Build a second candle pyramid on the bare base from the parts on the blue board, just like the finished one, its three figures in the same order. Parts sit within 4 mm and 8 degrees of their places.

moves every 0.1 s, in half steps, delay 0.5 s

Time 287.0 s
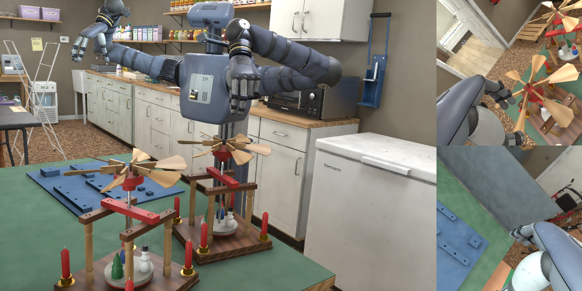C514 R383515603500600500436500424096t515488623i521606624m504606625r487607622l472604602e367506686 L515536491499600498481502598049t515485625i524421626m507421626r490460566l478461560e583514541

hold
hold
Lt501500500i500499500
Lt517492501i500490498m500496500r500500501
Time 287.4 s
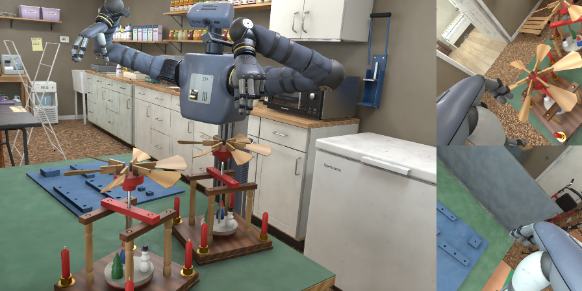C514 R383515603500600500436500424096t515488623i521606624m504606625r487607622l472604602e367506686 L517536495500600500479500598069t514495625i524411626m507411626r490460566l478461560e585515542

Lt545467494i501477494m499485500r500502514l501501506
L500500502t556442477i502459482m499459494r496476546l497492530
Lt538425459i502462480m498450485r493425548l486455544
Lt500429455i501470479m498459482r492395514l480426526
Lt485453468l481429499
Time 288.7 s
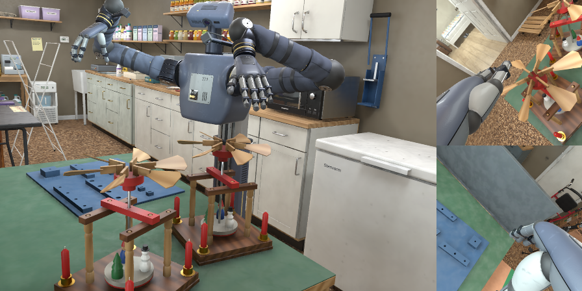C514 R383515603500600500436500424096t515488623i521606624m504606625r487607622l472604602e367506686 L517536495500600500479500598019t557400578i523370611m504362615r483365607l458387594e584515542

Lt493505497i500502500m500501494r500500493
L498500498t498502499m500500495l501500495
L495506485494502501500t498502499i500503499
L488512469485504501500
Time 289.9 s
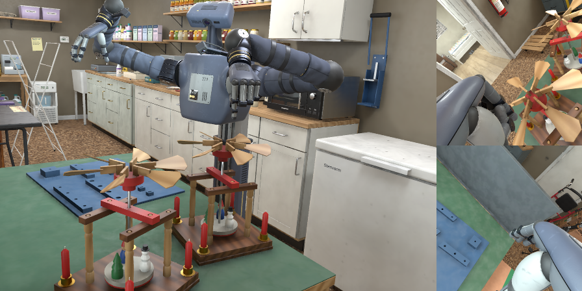C514 R383515603500600500436500424096t515488623i521606624m504606625r487607622l472604602e367506686 L511541480498598481486518597000t521456580i517452625m506456575r490460566l478462560e583517541

L500536498498500502500e505506503
L500542502e504502503
L500532500
L500520500
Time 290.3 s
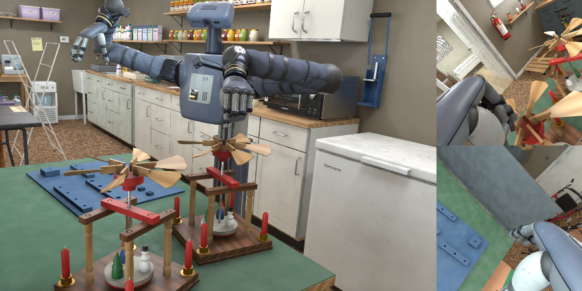C514 R383515603500600500436500424096t515488623i521606624m504606625r487607622l472604602e367506686 L507546469494594468491532594000t521456580i517452625m506456575r490460566l478462560e583519540

L500514502
L497508504
hold
hold
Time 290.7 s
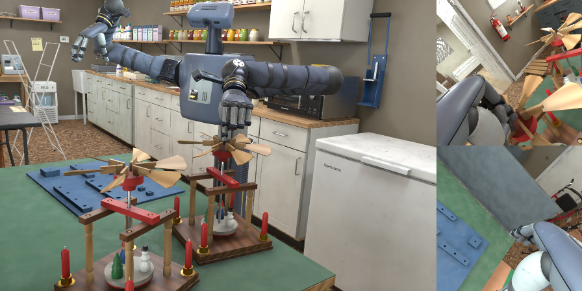C514 R383515603500600500436500424096t515488623i521606624m504606625r487607622l472604602e367506686 L507554469494594467491533594000t521456580i517452625m506456575r490460566l478462560e583520540

Li500501500
hold
hold
hold
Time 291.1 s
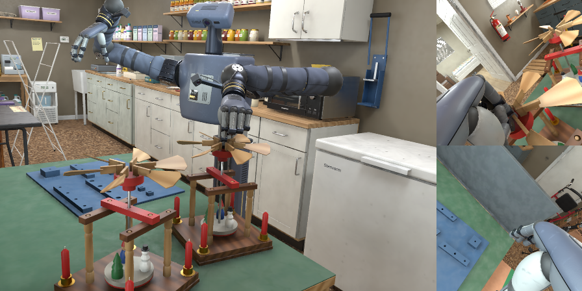C514 R383515603500600500436500424096t515488623i521606624m504606625r487607622l472604602e367506686 L507555469494594466491533594000t521456580i517452625m506456575r490460566l478462560e583520540

L500500500
L500482500
L502462500500502500500
L513438507504508499500
L529428516511516496500
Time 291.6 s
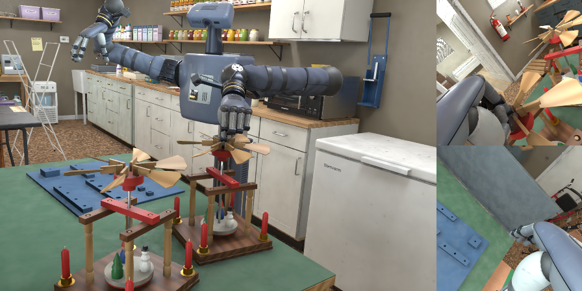C514 R383515603500600500436500424096t515488623i521606624m504606625r487607622l472604602e367506686 L507555469494594466491533594000t521456580i517452625m506456575r490460566l478462560e583520540

L550436527520528494500
L566454534526540491500
L574472538529546488500
L571484539528546485500
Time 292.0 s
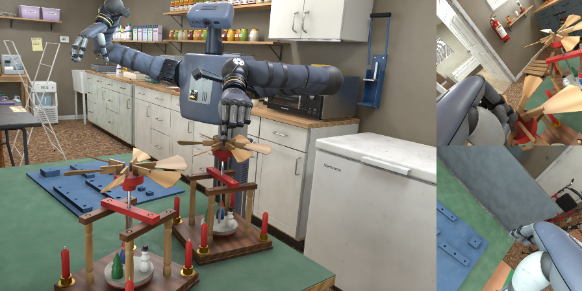C514 R383515603500600500436500424096t515488623i521606624m504606625r487607622l472604602e367506686 L508548470493595468494531595000t521456580i517452624m506456575r490460566l478462560e584519541

L555492532521536488500
L536496522514526491500
L518500512508514493500
hold
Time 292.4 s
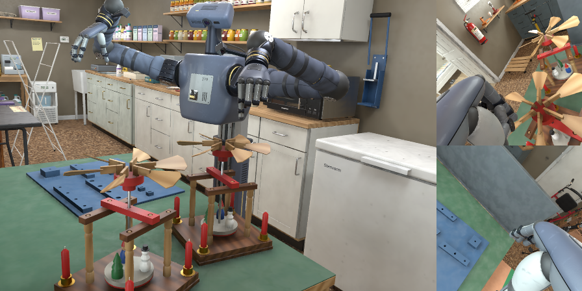C514 R383515603500600500436500424096t515488623i521606624m504606625r487607622l472604602e367506686 L521537478494599487522514597000t521456580i517452624m506456575r490460566l478462560e592525548

hold
hold
hold
Li500499500
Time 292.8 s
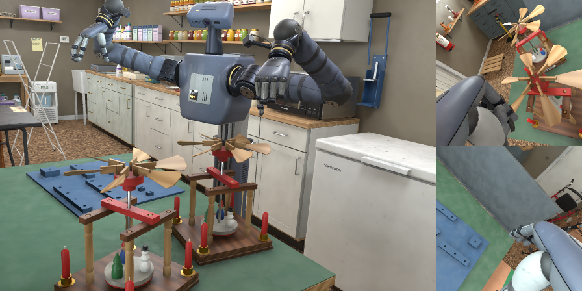C514 R383515603500600500436500424096t515488623i521606624m504606625r487607622l472604602e367506686 L530536483499600499542501591000t521456580i517452624m506456575r490460566l478462560e594528550

Lt500500508i499491503m500500504r500500501
Lt498509529i499472505m499497520r500502513l501501505
Lt495533543i500458503m498475542r499488541l500499526
Lt495551534i503453497m498452544r498456553l497475546
L500498500t496546516i505468495m499442529r498439541l493441539
Lt498529501i504482496r499449516l494437517
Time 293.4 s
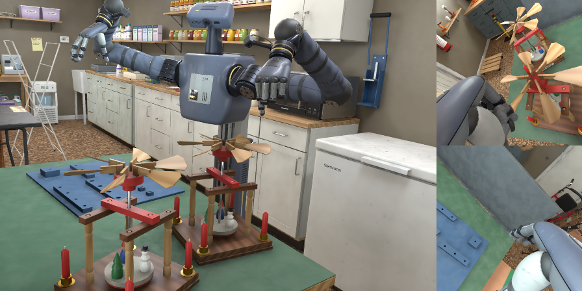C514 R383515603500600500436500424096t515488623i521606624m504606625r487607622l472604602e367506686 L530536483500600500542500591000t521456582i517451625m506457575r490460566l478462560e594528550

Lt499512498m500480501r500474502l498461498
Lr500487498l500484493
Ll500494497
Lm500499500l500495498
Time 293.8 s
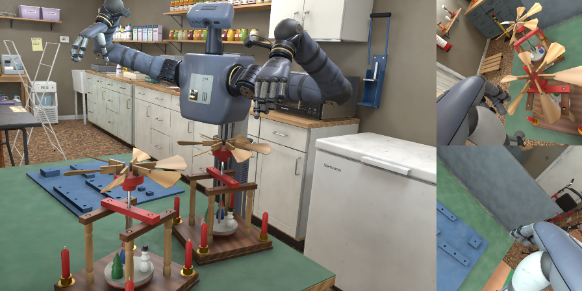C514 R383515603500600500436500424096t515488623i521606624m504606625r487607622l472604602e367506686 L530536483500600500542500591076t516500625i519403627m504414625r488424621l474440607e594528550

hold
hold
hold
hold
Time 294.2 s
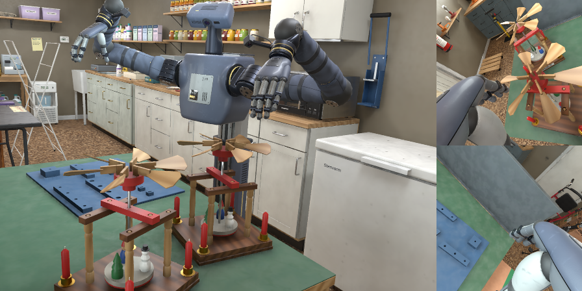C514 R383515603500600500436500424096t515488623i521606624m504606625r487607622l472604602e367506686 L530536483500600500542500591096t515512623i521395624m504394626r488395622l472397603e594528550

hold
hold
hold
hold
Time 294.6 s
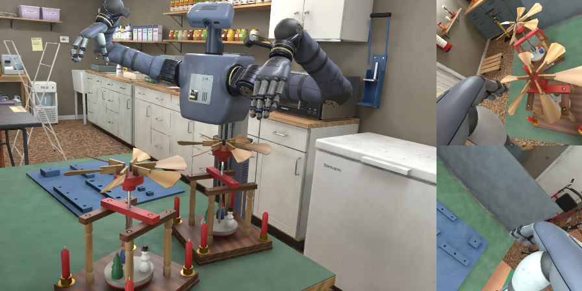C514 R383515603500600500436500424096t515488623i521606624m504606625r487607622l472604602e367506686 L530536483500600500542500591096t515512623i521395624m504394626r488394622l472397603e594528550

hold
hold
hold
hold
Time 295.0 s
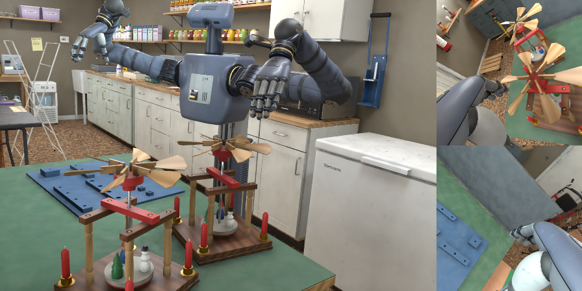C514 R383515603500600500436500424096t515488623i521606624m504606625r487607622l472604602e367506686 L530536483500600500542500591096t515512623i521395624m504394626r488394622l472397603e594528550

done
